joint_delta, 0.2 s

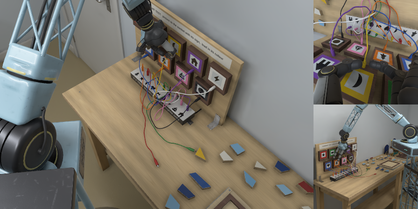R joints 30 47 3 104 -54 31 -22, 634 -420 257, -4 -41 -91, 73 61 -31, 17, tips 0 -21 157, 30 125 157, 0 19 160, -30 125 157. Torso joints 823. Base. Camera -302 -284 1156, 60 -6 -80, -10 -99 0

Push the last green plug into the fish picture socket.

R490465508538515514504501t500500500i500499501m500500500r500500500 B500500500
